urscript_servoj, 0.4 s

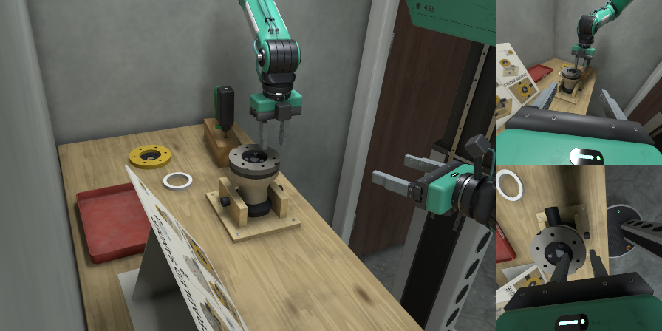R joints 14 67 -64 130 40 -73 -10, 288 -304 195, -1 0 -100, -96 27 1, 40. L joints -18 25 -22 118 93 -61 97, 301 27 292, 0 -99 -17, -100 0 0, 85. Torso joints 931. Base. Camera 954 380 710, -56 -65 -52, -77 63 4
servoj([0.2508, 1.1707, -1.1165, 2.2656, 0.7020, -1.2778, -0.1831]) # right
rq_move(163) # right
servoj([-0.3092, 0.4401, -0.3824, 2.0644, 1.6284, -1.0661, 1.6979]) # left
rq_move(58) # left
set_torso([0.931])
set_base([0.000, 0.000, 0.0000])

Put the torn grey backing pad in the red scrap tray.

servoj([0.2363, 1.1427, -1.1278, 2.2131, 0.6773, -1.2491, -0.1969]) # right
servoj([-0.3090, 0.4400, -0.3823, 2.0637, 1.6290, -1.0664, 1.6971]) # left
set_base([0.000, 0.000, -0.0005])
